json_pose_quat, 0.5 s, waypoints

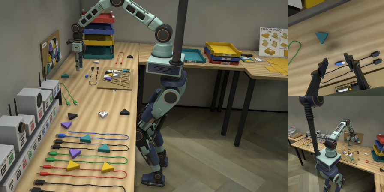R 620 14 79, -1 0 -100, 13 -99 0, 64. Base. Camera -204 1808 788, 16 -89 -43, -97 -21 7
{"arm": {"position": [0.620, 0.014, 0.079], "rotation": [0.002, -0.998, -0.067, 0.007], "gripper": 0.064}, "base": [0.000, 0.000, 0.000]}

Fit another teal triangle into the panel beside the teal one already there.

{"arm": {"position": [0.704, 0.057, 0.058], "rotation": [0.001, -0.987, -0.160, 0.003]}}
